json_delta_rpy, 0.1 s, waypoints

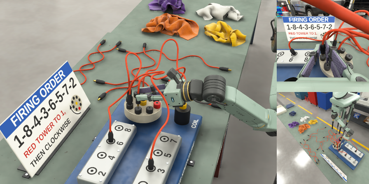R 612 540 173, 94 9 -32, 9 -100 -1, 15. Base. Camera 175 1500 911, 35 -75 -57, -90 -43 0

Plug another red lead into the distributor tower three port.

{"arm": {"position": {"x": 0.2, "y": -0.7, "z": -10.7}, "rotation": {"roll": -0.1, "pitch": 0.3, "yaw": 0.0}, "grip": 0.00}, "base": {"forward": 0.1, "left": 0.0, "turn_left": 0.0}}
